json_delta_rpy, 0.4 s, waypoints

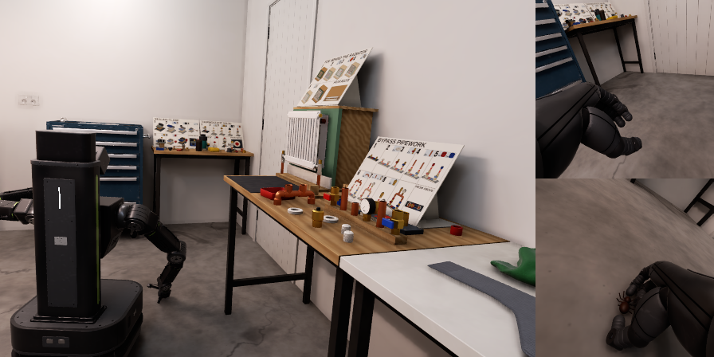R 481 -215 -3, 3 21 -98, 100 -2 3, 19, tips 14 17 90, 14 62 92, 5 37 62, -8 34 55, -18 33 50. L 447 230 524, 10 -53 -84, -95 20 -24, 24, tips 13 -21 105, 18 -57 105, 3 -57 105, -11 -57 102, -23 -59 91. Base. Camera -1486 -700 1078, 99 -5 -16, -4 -100 7

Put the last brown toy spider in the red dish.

{"right": {"position": {"x": 0.0, "y": 0.0, "z": -2.3}, "rotation": {"roll": -0.1, "pitch": -0.2, "yaw": 0.0}, "grip": 0.02, "thumb": {"thumb_x": 0.0, "thumb_y": 4.0, "thumb_z": 1.0}, "index": {"index_x": 1.0, "index_y": -5.0, "index_z": 0.0}, "middle": {"middle_x": 0.0, "middle_y": 0.2, "middle_z": -0.2}, "ring": {"ring_x": 0.0, "ring_y": 0.0, "ring_z": 0.2}, "little": {"little_x": 0.3, "little_y": 0.0, "little_z": 0.6}}, "left": {"position": {"x": -0.4, "y": 0.1, "z": 0.1}, "thumb": {"thumb_x": -0.1, "thumb_y": -0.1, "thumb_z": 0.0}, "index": {"index_x": -0.6, "index_y": 0.0, "index_z": 0.0}, "ring": {"ring_x": 0.0, "ring_y": 0.2, "ring_z": 0.0}, "little": {"little_x": 0.4, "little_y": 0.0, "little_z": -0.2}}, "base": {"forward": -0.1, "left": 0.1, "turn_left": 0.0}}
